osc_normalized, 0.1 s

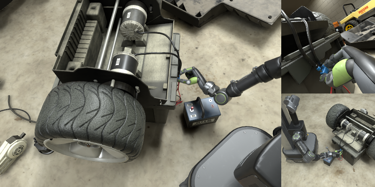R 545 -134 232, 69 69 -23, 72 -66 21, 14, tips 16 30 113, 26 60 112, 7 58 115, -12 48 55, -26 46 51. Camera 172 295 1119, 42 -23 -88, -63 -77 -10

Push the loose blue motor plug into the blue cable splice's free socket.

[-0.001, -0.001, 0.004, -0.007, -0.003, -0.001, 1.00, 0.003, 0.019, -0.012, -0.001, -0.006, -0.003, -0.002, -0.007, -0.003, 0.000, 0.000, 0.000, 0.000, 0.000, 0.000]
